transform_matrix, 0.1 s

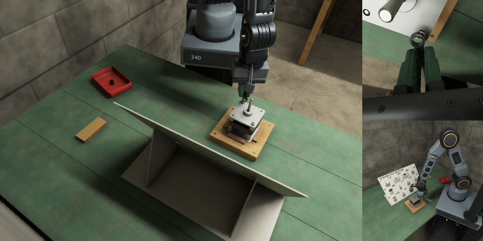R 329 120 927, 0 1 -100, 14 -99 0, 10. Base. Camera 967 16 1465, -66 -10 -74, -16 99 1
matrix: 0.990 0.138 0.004 0.329 0.138 -0.990 0.005 0.120 0.004 -0.005 -1.000 0.927; gripper: 0.010
base: 0.000 0.000 0.000

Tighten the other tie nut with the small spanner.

matrix: 0.990 0.138 0.002 0.328 0.138 -0.990 0.003 0.116 0.002 -0.003 -1.000 0.922; gripper: 0.000
